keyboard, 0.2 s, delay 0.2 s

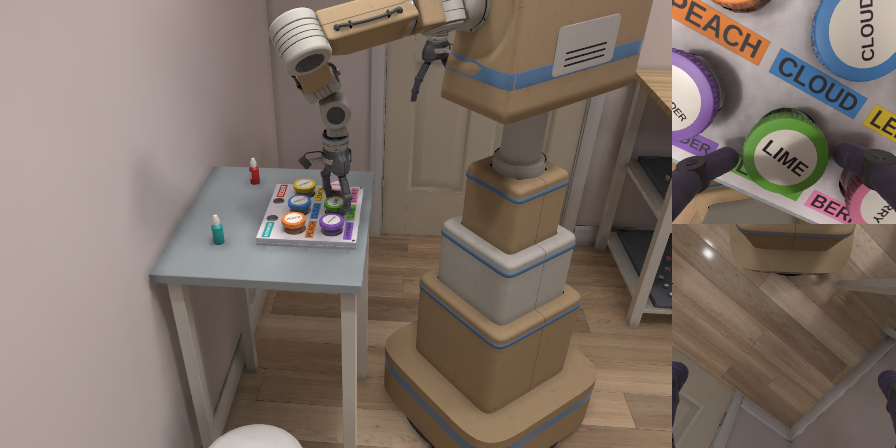R 269 621 1647, 1 100 -2, -84 0 -54, 126, tips 0 -74 146, 0 74 147. L -12 734 1223, 0 100 0, -43 0 90, 63, tips 0 41 142, 0 -38 142. Base. Camera 1559, -1 54 84, 100 2 0

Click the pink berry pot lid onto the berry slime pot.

L> r1
